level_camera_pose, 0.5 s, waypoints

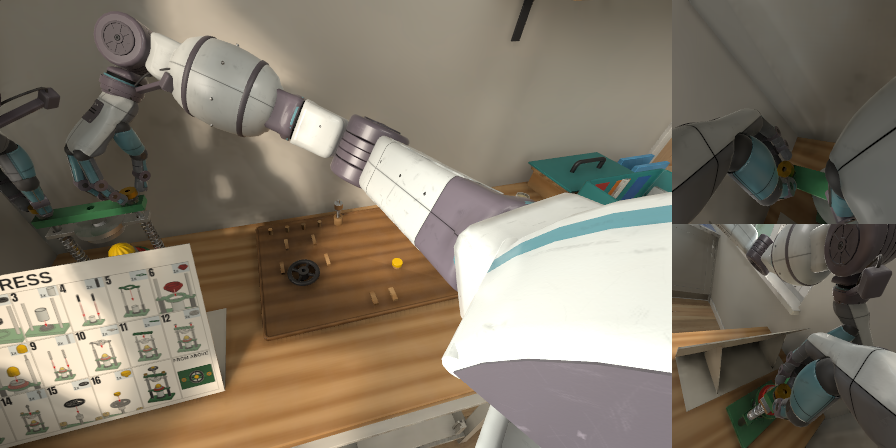R -405 337 484, 0 100 0, -65 0 -76, 23, tips 22 36 153, 34 78 155, 9 81 155. L -552 336 440, 0 100 0, 86 0 -52, 27, tips 22 -32 153, 34 -80 154, 9 -78 154. Base. Head -52 42. Camera 638, 0 66 75, 100 0 0
R399584371500600500435500424023t500500500i500500500m500500500 L362584360500600500586500448027t500500500i500500500m500500500 B500500500 E500500

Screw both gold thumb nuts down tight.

R399584371501600500408500462004t502521494i498487496m499490496 L362584360500600500553500415024i500507500m500501500
